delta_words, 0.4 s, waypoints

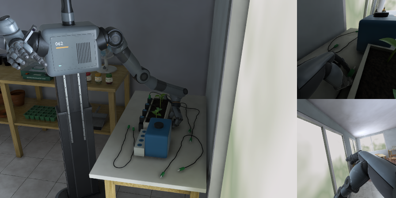R -407 326 992, 76 47 -45, -24 -44 -87, 96, tips 17 -13 122, 29 106 123, 6 107 125, -18 107 121. L 151 984 1651, -47 85 -23, -58 -11 80, 7, tips 18 -30 123, 25 -63 124, 6 -44 67, -13 -41 60. Base. Camera 997, 0 43 90, 100 -1 0

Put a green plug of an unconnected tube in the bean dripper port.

R right 1 L right 21 up 1 near 6 tipaway 2 cw 5 tipright 4 close 1t499501500i500500501m500500505r500501504 B500500500
